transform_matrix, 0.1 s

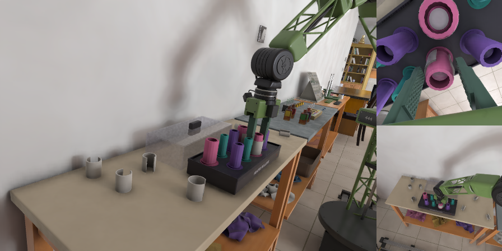R 1006 139 81, 0 0 -100, -95 -31 0, 54. Base. Camera 1486 743 332, -36 -89 -29, -93 34 11
matrix: 0.314 -0.950 -0.001 1.006 -0.950 -0.314 -0.001 0.139 0.001 0.001 -1.000 0.081; gripper: 0.054
base: 0.000 0.000 0.000

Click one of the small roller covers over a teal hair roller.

matrix: 0.313 -0.950 -0.008 1.004 -0.950 -0.314 0.004 0.134 -0.007 0.006 -1.000 0.124
